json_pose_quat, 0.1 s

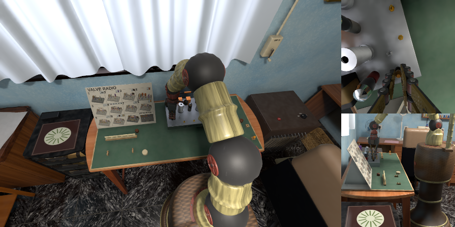R 612 27 100, -1 0 -100, -93 37 1, 13. Base. Camera 49 175 959, 56 -13 -82, -23 -97 0
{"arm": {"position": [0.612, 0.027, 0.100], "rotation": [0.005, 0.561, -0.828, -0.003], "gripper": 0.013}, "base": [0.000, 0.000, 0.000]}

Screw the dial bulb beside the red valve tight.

{"arm": {"position": [0.613, 0.028, 0.100], "rotation": [0.005, 0.353, -0.936, -0.004], "gripper": 0.000}}
